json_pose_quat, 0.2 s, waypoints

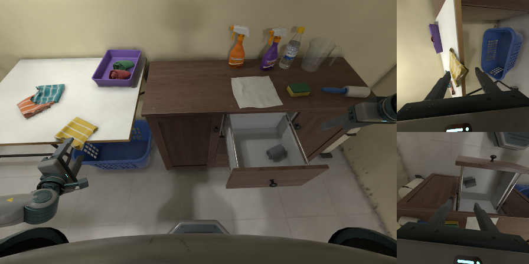R 486 -487 940, 36 6 -93, -2 100 6, 70. L 448 484 838, 88 24 -41, -39 -10 -91, 76. Base. Head 0 56. Camera 124 0 1444, 56 0 -83, 0 -100 0
{"right": {"position": [0.486, -0.487, 0.940], "rotation": [0.184, -0.003, 0.982, 0.032], "gripper": 0.070}, "left": {"position": [0.448, 0.484, 0.838], "rotation": [0.432, -0.665, 0.511, -0.330], "gripper": 0.076}, "base": [0.000, 0.000, 0.000], "head": [0.000, 0.977]}

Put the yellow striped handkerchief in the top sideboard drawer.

{"left": {"position": [0.469, 0.489, 0.839], "rotation": [0.429, -0.666, 0.511, -0.333], "gripper": 0.070}, "head": [0.003, 0.975]}
